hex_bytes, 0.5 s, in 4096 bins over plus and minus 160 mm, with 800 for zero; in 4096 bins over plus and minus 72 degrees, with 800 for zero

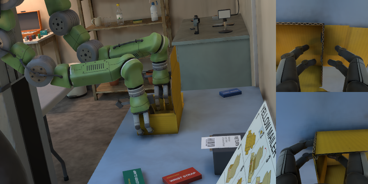R -39 581 1337, 14 99 3, 19 -6 98, 24, tips 18 -20 131, 18 20 130, -18 20 130, -18 -20 131. L 36 558 1546, 0 100 0, 19 0 98, 70, tips 18 43 149, 18 -43 149, -18 -23 134, -18 24 134. Base. Camera 594, -4 30 95, 99 13 0

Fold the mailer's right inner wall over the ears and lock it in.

800800800800800800ED78008008008008008008008008008008008007C86BF4CC8BF8038065838007EA7EC8008197F280076189D8008978A3800800800
